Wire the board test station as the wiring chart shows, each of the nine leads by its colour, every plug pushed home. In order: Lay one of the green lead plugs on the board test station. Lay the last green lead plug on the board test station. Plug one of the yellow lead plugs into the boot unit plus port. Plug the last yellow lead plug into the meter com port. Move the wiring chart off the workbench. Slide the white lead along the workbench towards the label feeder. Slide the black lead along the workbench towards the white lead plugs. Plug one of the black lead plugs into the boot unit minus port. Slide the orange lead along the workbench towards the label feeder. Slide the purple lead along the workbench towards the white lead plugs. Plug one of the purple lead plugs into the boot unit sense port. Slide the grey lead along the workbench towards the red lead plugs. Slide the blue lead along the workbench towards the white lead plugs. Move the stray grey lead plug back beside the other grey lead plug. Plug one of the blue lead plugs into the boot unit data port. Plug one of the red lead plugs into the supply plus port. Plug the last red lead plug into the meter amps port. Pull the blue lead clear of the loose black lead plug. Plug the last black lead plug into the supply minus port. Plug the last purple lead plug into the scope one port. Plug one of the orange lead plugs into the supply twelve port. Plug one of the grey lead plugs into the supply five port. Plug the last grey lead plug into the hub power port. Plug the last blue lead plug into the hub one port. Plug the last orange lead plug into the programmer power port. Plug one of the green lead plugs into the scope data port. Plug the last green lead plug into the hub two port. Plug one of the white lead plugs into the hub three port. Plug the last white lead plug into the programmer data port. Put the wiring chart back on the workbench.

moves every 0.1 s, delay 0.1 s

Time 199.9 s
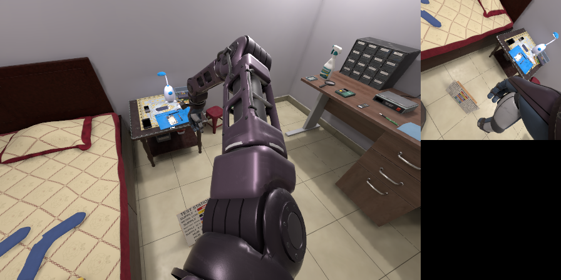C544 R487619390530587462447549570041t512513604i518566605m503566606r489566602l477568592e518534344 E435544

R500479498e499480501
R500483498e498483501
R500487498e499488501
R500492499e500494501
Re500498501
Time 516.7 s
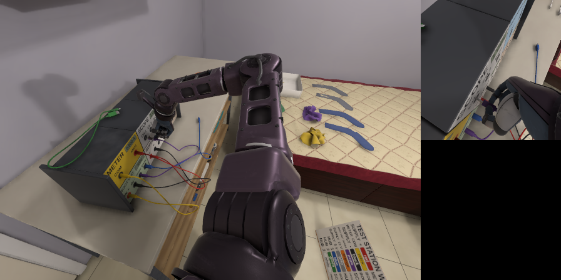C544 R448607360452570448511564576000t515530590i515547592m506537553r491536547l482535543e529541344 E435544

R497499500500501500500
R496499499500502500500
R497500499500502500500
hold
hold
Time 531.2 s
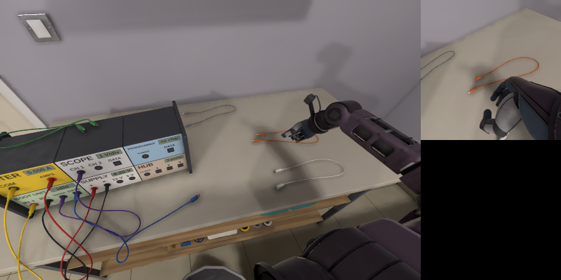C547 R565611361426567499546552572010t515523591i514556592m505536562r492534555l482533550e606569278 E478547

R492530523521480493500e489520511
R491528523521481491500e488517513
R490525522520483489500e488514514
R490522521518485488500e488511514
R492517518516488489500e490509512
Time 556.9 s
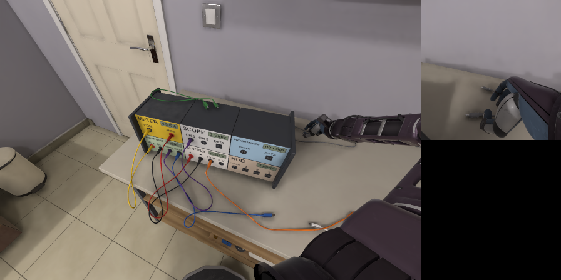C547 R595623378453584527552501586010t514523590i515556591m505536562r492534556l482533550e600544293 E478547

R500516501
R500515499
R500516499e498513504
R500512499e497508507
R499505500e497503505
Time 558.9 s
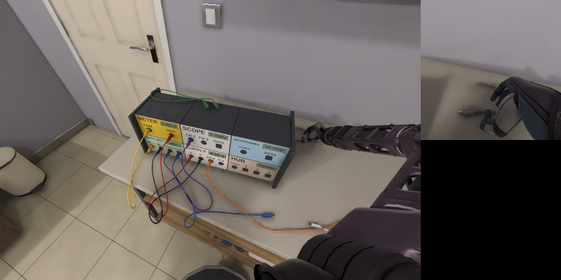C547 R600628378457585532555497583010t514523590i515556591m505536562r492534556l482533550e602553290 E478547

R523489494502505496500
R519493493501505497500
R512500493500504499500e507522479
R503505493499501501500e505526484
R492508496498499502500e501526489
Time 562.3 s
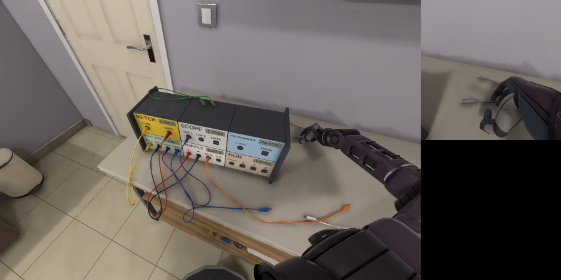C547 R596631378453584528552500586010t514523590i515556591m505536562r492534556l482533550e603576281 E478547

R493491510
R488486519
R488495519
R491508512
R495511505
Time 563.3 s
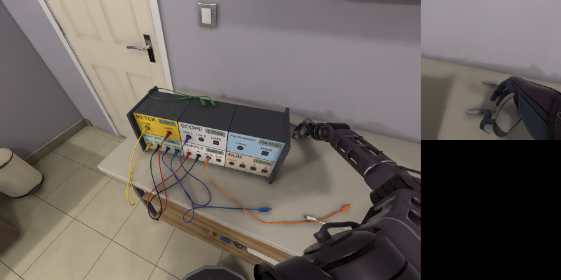C547 R591631386453584528552500586010t514523590i515556591m505536562r492534556l482533550e597582287 E478547

R483516509
R489516505
R495514501
R498511500
R499506499
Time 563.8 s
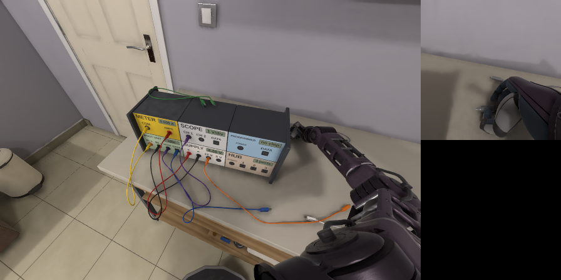C547 R586638389453584528552500586010t514523590i515556591m505536562r492534556l482533550e592587290 E478547

R499503499
hold
hold
hold
Rt500505500i500496500
R500499498
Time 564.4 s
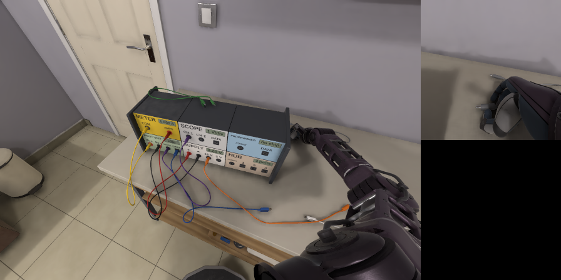C547 R586640389453584528552500586010t514523590i515556591m505536562r492534556l482533550e591588290 E478547

Ri500496500
Ri500496500
Ri500496500
Rt500496500i501495500
Rt500501499i500497499
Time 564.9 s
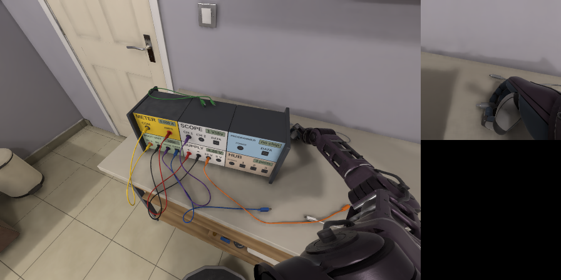C547 R587640388453584528552500586003t514528591i515551592m505536562r492534556l482533550e592588290 E478547

Rt501507496i501493496m500500498r500500498l500500498
Rt501510496i501493496m500500497l501500498
Ri501492496r500500497
Rm500500497l501500498
Rt501508497i502492496r500500498
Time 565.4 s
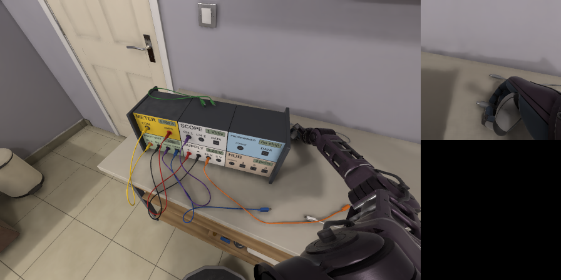C547 R587640388453584528552500586001t515529590i515548591m505536559r492534553l483533548e592588290 E478547

Rm500500497r500500498l500500498
Ri502491495r500500498l500500498
hold
R506493494t500509496m500500498r500500498l500500498
R519483483
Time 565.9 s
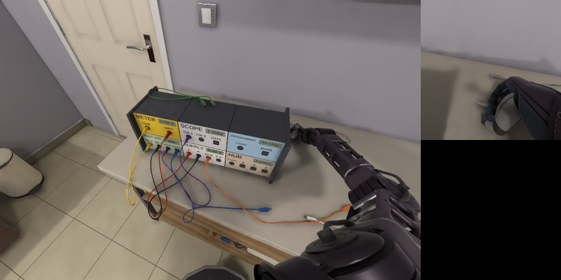C547 R587640388453584528552500586000t516529590i517548591m505536556r492533551l482533546e592588290 E478547

R527475474
R524474470t500510495i501490495m500501498r500501498l500501499
R517477470t501512493i502488493
R504484469t501514492i501486491e519478472
R492490466t501516490i502484489r499501499l500501499e512502464
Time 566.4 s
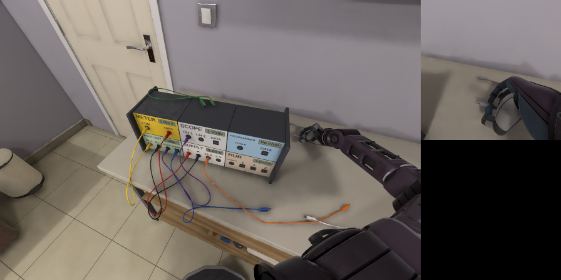C547 R597629376453584529552500585001t515529591i515547592m505537553r492534548l482534544e605572278 E478547

R486494462t502518488i504483487e507518457
R481495459t502519488e504521455
R479497461r500501499
R485499475
hold
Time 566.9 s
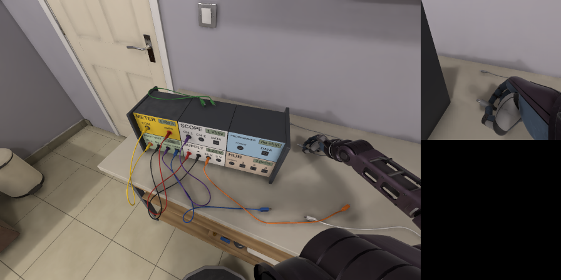C547 R591627359454584529552499585000t515530590i516547592m505537553r491535547l482535543e607579261 E478547

Rt502518489r500501500
Rt501513492i503487491m500501499
Rt500508496i502491495
hold
B501501498
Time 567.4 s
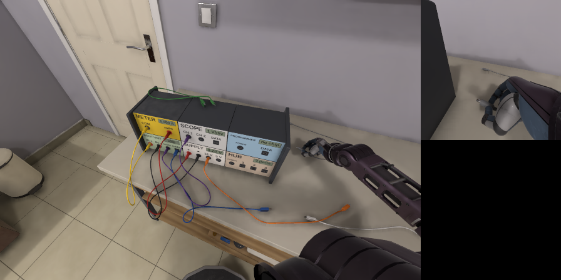C547 R589627357453584529552500586001t515529590i516547592m505538552r492536547l482535543e607581258 E478547

B506509489
B516520474
B525532458
B533540447
B537545441
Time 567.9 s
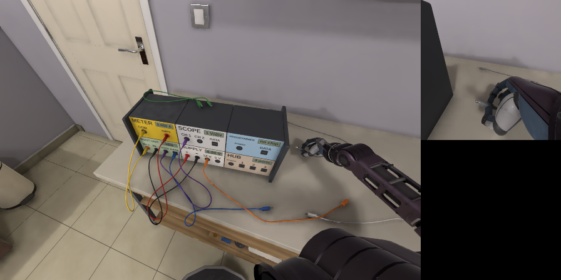C547 R589627357453584528552500586001t515529591i518547592m505538552r492536547l482535543e604581257 E478547

B537544440
B533540445
B527533455
B518523470
B509511485
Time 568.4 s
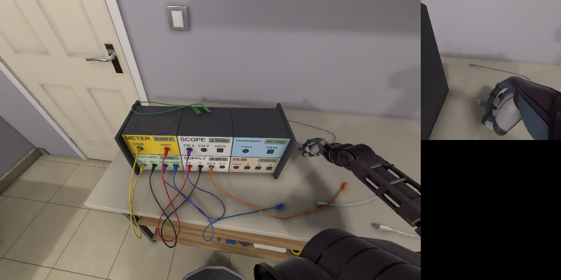C547 R590627357453584528552500586001t515529591i518547592m505538552r492536547l482535543e608580258 E478547

B504509490
B506518481
B512533465
R493496498500500499500 B518545452
B522553445
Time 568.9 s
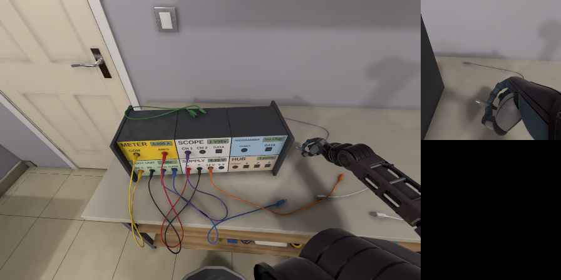C547 R588627357453583529552500586001t515529591i518547592m505538552r492536547l482535543e603581256 E478547

B523555442
B521551445
Rt501509495 B517543453
B512532466
B507519481
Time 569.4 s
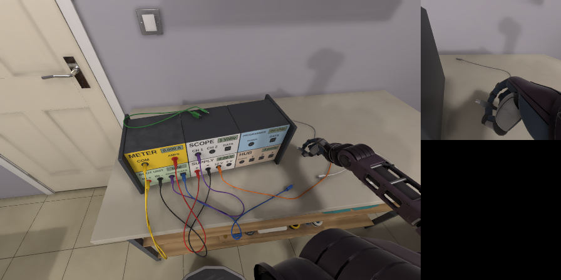C547 R590627357454584528552500586001t515529591i518547592m505538552r492536547l482535543e607580257 E478547

B503510490
B501514485
B502528471
B504543457
B505553447
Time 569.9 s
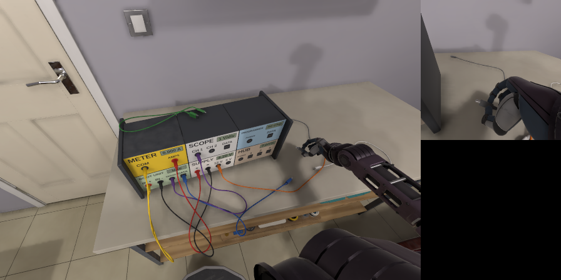C547 R588628357453584528552501586001t515529591i518547592m505538552r492536547l482535543e605580257 E478547

B506558441
B506557442
B506551448
B504539460
B502525474
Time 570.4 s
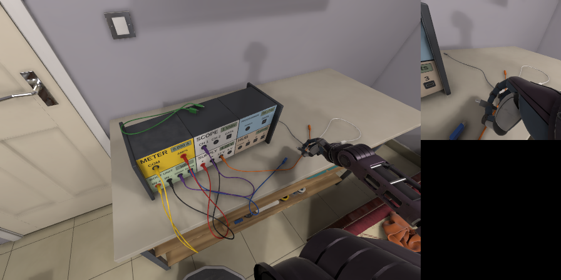C546 R590626357453584529552500586001t515529591i518547592m505538552r492536547l482535543e607580257 E478547

Rt502509496i500491494
hold
hold
hold
hold
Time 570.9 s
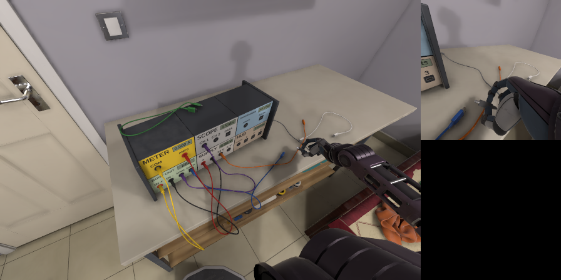C547 R590627357453584528552500586001t516529591i520547592m505538552r492536547l482535543e606580258 E478547

hold
hold
R499500500
Rt503510494i497491494
hold
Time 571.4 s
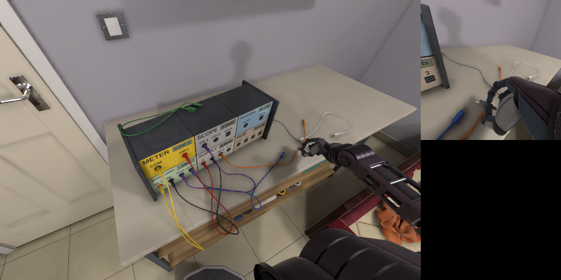C547 R589627357453584528552500586001t515529591i520547592m505538552r492536547l482535543e607580258 E478547

hold
hold
R479498496495504503500
R459497491491508506500
R448495489488512508500
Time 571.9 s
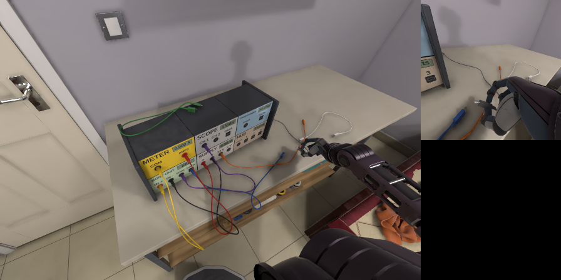C547 R587627356453584527553503585002t516528591i521546592m505538552r492536547l482535543e606581258 E478547

R447496489487513509500t504513493i497489493
R448496489486513511500t504515491i497487491e495503522
R447496489486514512500t504516490i499486490e495501525
R447496489486514513500t504518488e496494529
R446496489487514514500t503520487i503485490e498484534
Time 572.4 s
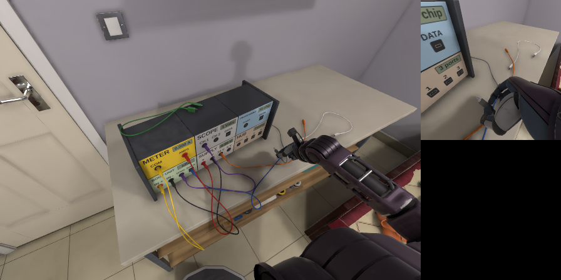C547 R559624350443580521569532565002t517528592i516547591m505538552r492536547l482535543e603585269 E478547

R446497490488514515500t502521486i503484489e498478536
R447499490489514515500e492487535
R449503493490513514500i504484489e486503530
R454508496492511512500e481514525
R466514503495507509500e482516518
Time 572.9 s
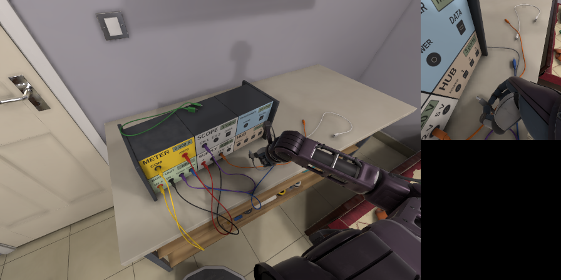C547 R536624346432570521571556543001t519529592i516547592m505538552r492536547l482535543e600581282 E478547

R479518508497503505500e485516510
R490514507
hold
Rt500516489i503487492
Rt499511493i502492495r500500499
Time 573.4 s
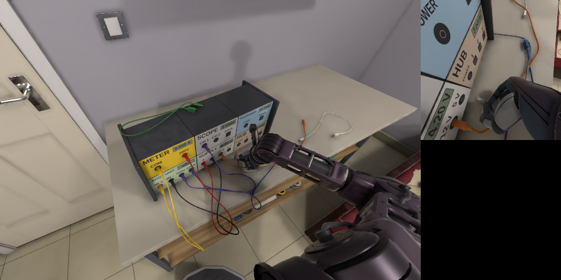C547 R526630348428565522568564535001t519529592i515547592m505538552r492536547l482535543e593588287 E478547

Rt499510494i502493496
R499500499499495499500e503492503
R499501498496486498500i500492495e504483509
R496501501494480496500e500483515
R492500509493479496500t500511494i501491495e490491521
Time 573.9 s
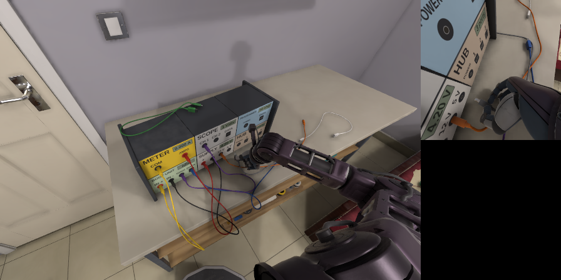C547 R526630347427567512565564541001t518529591i516547592m505538552r492536546l482535543e594583291 E478547

R491499512495483497500t500510494i502492495e488496519
R494499508t499510494e492498512
R497499502500497499500
R499499499
hold
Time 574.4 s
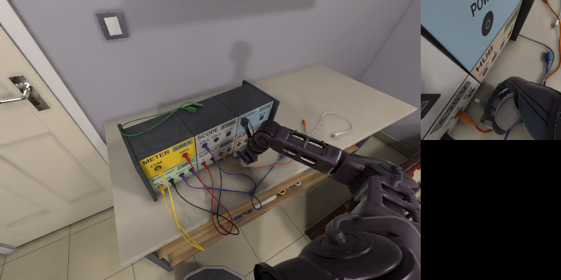C547 R523630350429570494559564549001t517529591i517548592m505538552r492536546l482535543e591582296 E478547

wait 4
R500500500
hold
hold
R499500499
R499500500
R500498503
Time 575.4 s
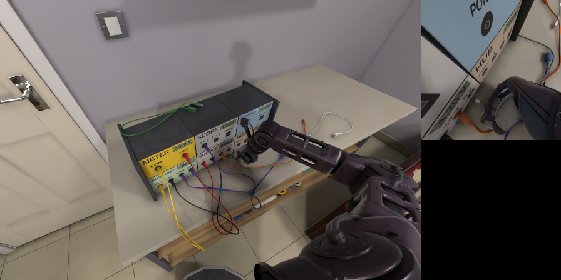C547 R523630350429570494559564549001t517529591i517548592m505538552r492536546l482535543e591582295 E478547

R500496507e499495504
R500496506
hold
hold
hold
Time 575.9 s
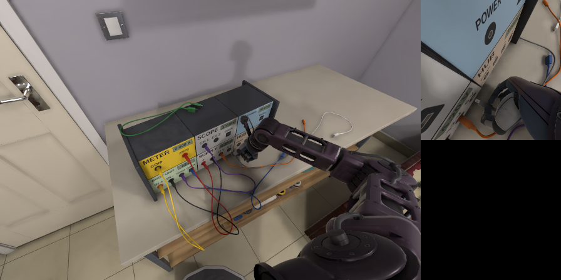C547 R524630352429570494559564549001t517529591i517548592m505538552r492536546l482535543e590581297 E478547

R499499501
R499499503
R498499504e499496504
R497499503e499494505
R498499503
R498500502
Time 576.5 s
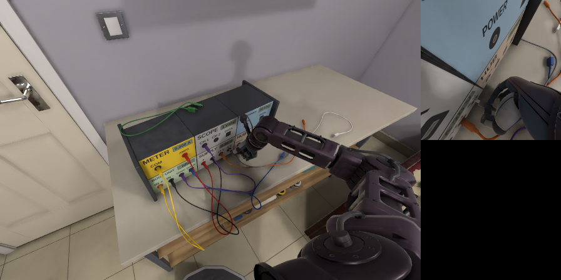C547 R523629354429570494559564549001t517529591i517548592m505538552r492536546l482535543e590580298 E478547

R497499502500502500500
R496498501500505500500
R495498500500505500500
R496499500t501511494i501489494
Rt501513493i501487492
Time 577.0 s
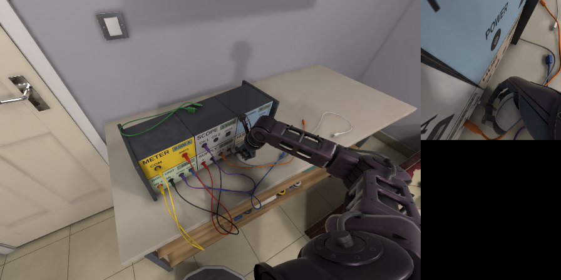C547 R522629355429570498562564546001t515530591i516548592m505538552r492536546l482535543e588581299 E478547

Rt502514491i502485490
Rt502516490i502484489
R498499500501501500500t503518488i503482486
R497499501501506500500t503517489i503483488e500496502
R496498502501513501500t503519488i503481486
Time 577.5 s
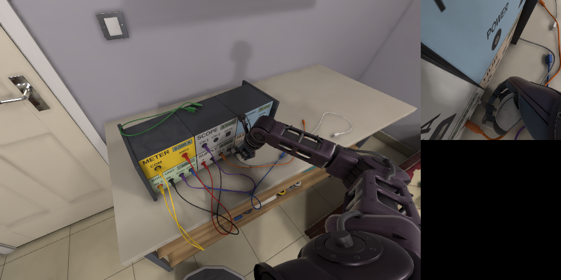C547 R522629355429570500563564544001t514529591i516548592m505538552r492536546l482535543e588581299 E478547

R495498502501515501500
R495498502501511501500
R495499503501507500500e498500503
R496499503502506500500
R496499503502505500500
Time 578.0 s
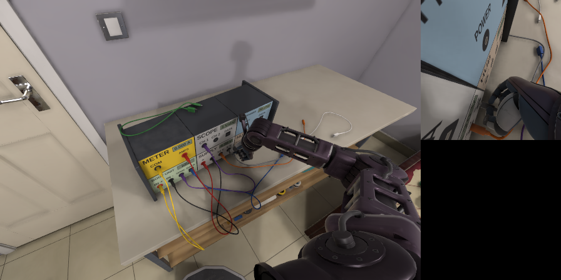C547 R521628356429570514569564533001t512530591i516548592m505538552r492536546l482535543e588581300 E478547

R496499503
R496499503
hold
hold
hold
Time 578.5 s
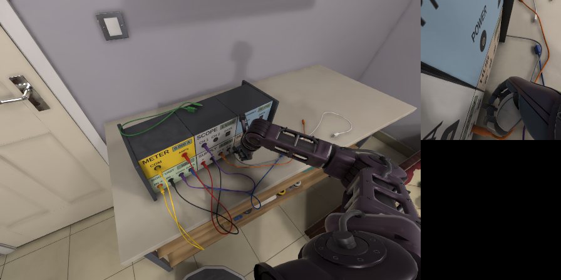C547 R521628356430570516570563532001t512530591i516548592m505538552r492536546l482535543e587581300 E478547

R495498505501501501500
R494498506502502501500
R494498506t507519487
R494499505501501501500
R496500503t504514491i503486491r500500501
R498499502
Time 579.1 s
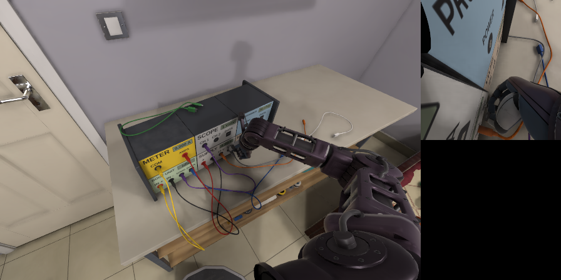C547 R520628358430569518570564532000t513535588i517542589m505538552r492536546l482535543e587582301 E478547

Ri503487491
Rt504512493i502489493
Rt503508496i501492496r500500499
Rt503507497i501494497m500499501
Rt502501499i500501499m500499504r500500501l500500501
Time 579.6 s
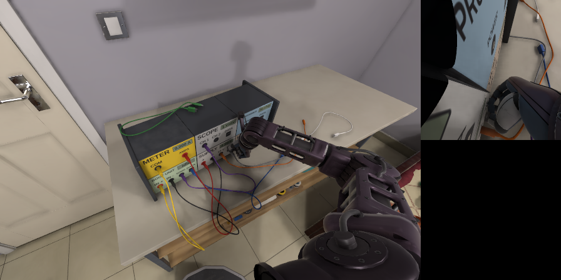C547 R519628359429568519570564532000t513534589i517541590m505538552r492536547l482535543e586582301 E478547

Rt501494501i498509500m500498508r500497504l501499504
Rt502490501i498513501m500500507r500499506l501498506
Rt501491501m500500505r500499504l501498506
Rm500499503r500500503l500499503
Rm500500502
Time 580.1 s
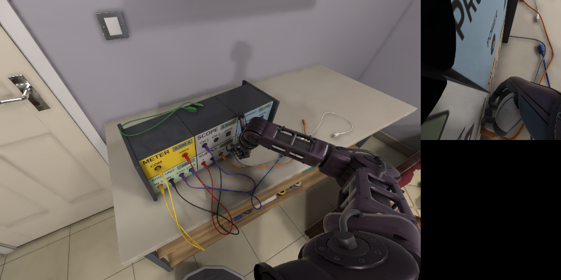C547 R519628359429568519570564532008t515525590i515554591m505536561r492534553l482533549e586582301 E478547

Rr500500502l500500501
hold
Rr500500502
R500499498
R501500496
R502501494500499500500
R503502494
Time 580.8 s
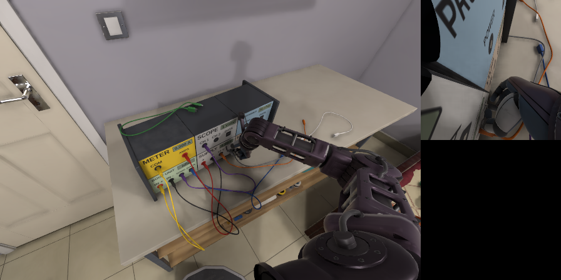C547 R520628358429568519570564532009t514524590i515554592m505537562r492534555l482533550e587582301 E478547

R503502493499499500500
R503503493499499499500
R503502493
R503502493500499499500
R503502493500499500500
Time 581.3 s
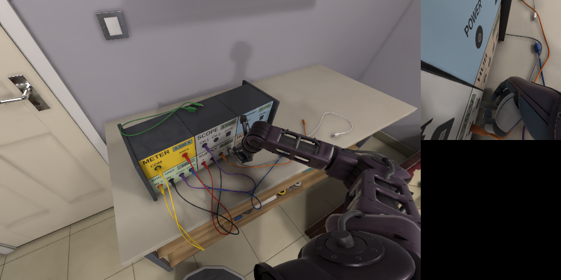C547 R521629355430569517570564532009t514524590i515554592m505537562r492534555l482533550e589581299 E478547

R503502493499498500500
R502502494
hold
R500500499
hold
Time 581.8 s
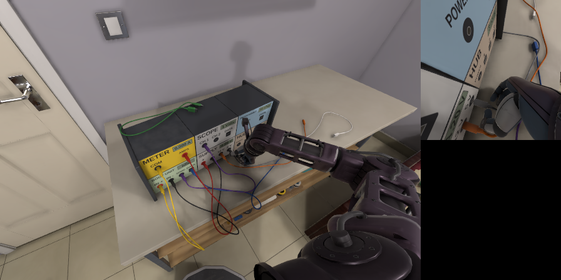C547 R523630352429569515569564533009t514524590i515554592m505537562r492534555l482533550e591580298 E478547

hold
Rt500503500i500497500
Rt500505500i500495500
hold
Ri500495500
Ri501495500
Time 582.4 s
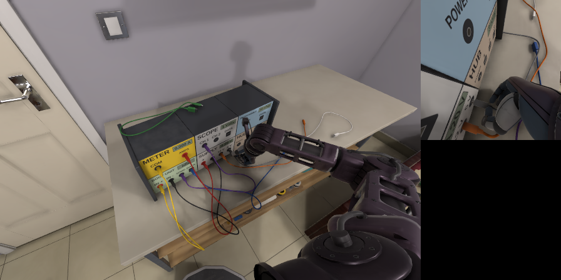C547 R523630353429569515569564533003t514528591i515550592m505537562r492534555l482533550e591580298 E478547

Rt500502500i501495500
Rt500497500i501495500
Rt500501499i500498499
Rt501509495i501492494m500500498r500500498l500500498
Rt503517490i503487489m500500497
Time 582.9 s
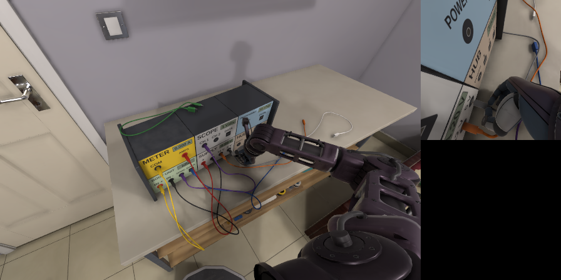C547 R523630353429569515569564533001t514528591i516545592m505537562r492534555l482533550e591580297 E478547

Rt503520488i504484488r500500497l501500498
Rt503521488i504483487m500500497l501501498
Rr500500498
Ri504482486m500500497r500500498l500500498
Rr500500498l500500498
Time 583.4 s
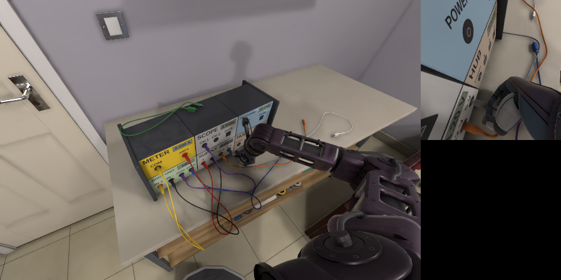C547 R523630353429569515569564533000t514529591i515546593m505537558r492534552l483533547e591580298 E478547

hold
Rm500500498r500500498l500500498
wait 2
R499499499m500500498r500501498l500501499
R499498499
R499497499
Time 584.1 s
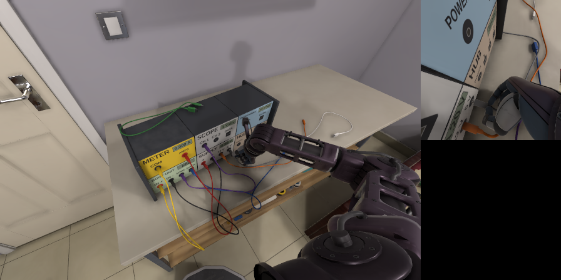C547 R523630352429569515569564533000t514529591i516546593m506537554r492534548l482534544e591579297 E478547

hold
Rm500501500r499501499l500501499
hold
hold
R498498501499500499500
R497498503496499497500
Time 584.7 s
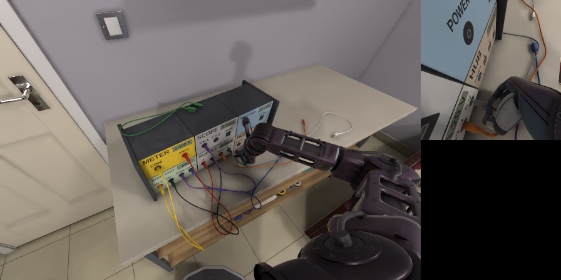C547 R523629352429569515570564533000t514530591i515546593m506538553r491536547l482535543e591579298 E478547

R496497505495500497500e492498510
R495498506496501498500e493496510
R493498507e494497508
R492499508e494499507
R492499509e495498506
